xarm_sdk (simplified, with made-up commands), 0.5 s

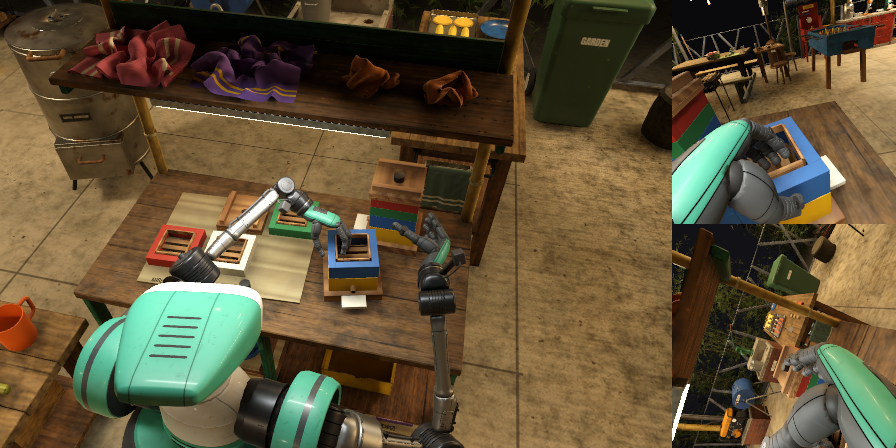R 524 -294 397, 63 77 10, 75 -56 -36, 96, tips 15 -12 123, 21 106 124, 4 106 125, -13 107 122, -28 104 102. L 585 -74 148, -40 -31 -87, -28 94 -21, 44, tips 15 -18 124, 21 -77 125, 4 -76 125, -12 -77 122, -27 -79 109. Base. Camera -303 -376 1264, 65 21 -73, 31 -95 0
right.set_servo_cartesian([524.2, -293.5, 397.2, -73.9, -68.2, -54.0])
right.set_gripper_position(850)
right.move_thumb(14.9, -12.0, 123.1)
right.move_index(21.1, 105.6, 124.2)
right.move_middle(3.9, 106.3, 125.3)
right.move_ring(-12.5, 106.7, 121.6)
right.move_little(-28.1, 104.4, 102.2)
left.set_servo_cartesian([585.0, -74.1, 148.4, -166.5, -27.2, -169.6])
left.set_gripper_position(387)
left.move_thumb(15.1, -17.6, 124.5)
left.move_index(20.7, -76.5, 125.1)
left.move_middle(3.7, -76.0, 125.2)
left.move_ring(-12.1, -76.6, 121.6)
left.move_little(-27.2, -79.1, 109.0)
base.move(0.0, 0.0, 0.0)

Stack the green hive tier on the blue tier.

right.set_servo_cartesian([524.0, -293.4, 397.3, -73.9, -68.2, -54.0])
left.set_servo_cartesian([619.5, -33.7, 170.0, -166.3, -30.1, -156.9])
left.set_gripper_position(386)
left.move_thumb(15.2, -16.9, 124.5)
left.move_index(20.6, -77.1, 125.6)
left.move_middle(3.8, -76.1, 125.1)
left.move_ring(-12.1, -76.5, 121.7)
left.move_little(-27.3, -79.1, 109.0)
base.move(0.0, 0.2, 0.0)
